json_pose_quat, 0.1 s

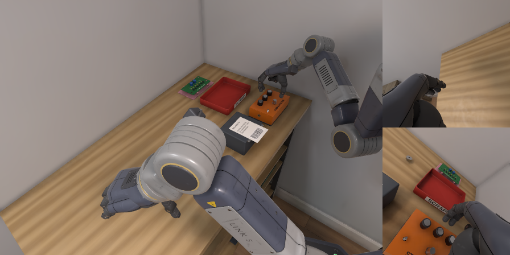R 335 -474 107, 0 1 -100, 91 -41 0, 65, tips 15 7 125, 24 86 125, 7 87 125, -10 40 66, -21 39 60. L 553 154 277, 0 0 -100, -100 0 0, 96, tips 15 12 123, 21 -106 124, 4 -106 125, -13 -107 122, -28 -104 102. Base. Camera 375 325 697, 26 -66 -71, -96 -28 -9
{"right": {"position": [0.335, -0.474, 0.107], "rotation": [0.001, -0.839, -0.544, -0.002], "gripper": 0.065, "thumb": [0.015, 0.007, 0.125], "index": [0.024, 0.086, 0.125], "middle": [0.007, 0.087, 0.125], "ring": [-0.010, 0.040, 0.066], "little": [-0.021, 0.039, 0.060]}, "left": {"position": [0.553, 0.154, 0.277], "rotation": [0.000, 0.707, -0.707, -0.001], "gripper": 0.096, "thumb": [0.015, 0.012, 0.123], "index": [0.021, -0.106, 0.124], "middle": [0.004, -0.106, 0.125], "ring": [-0.013, -0.107, 0.122], "little": [-0.028, -0.104, 0.102]}, "base": [0.000, 0.000, 0.000]}

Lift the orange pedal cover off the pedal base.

{"right": {"position": [0.334, -0.474, 0.107], "rotation": [0.003, -0.839, -0.544, -0.001], "middle": [0.006, 0.087, 0.125], "little": [-0.021, 0.039, 0.059]}, "left": {"position": [0.553, 0.154, 0.276]}}
